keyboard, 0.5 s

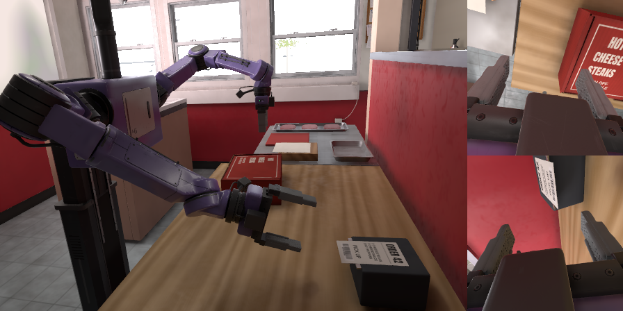R 119 325 584, 95 28 -11, -27 96 4, 94. L 102 263 1262, 0 100 0, -15 0 -99, 94. Base. Camera 1264, -2 29 96, 100 6 0

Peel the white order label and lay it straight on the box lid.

R> a5 f3 s13 e2 l1
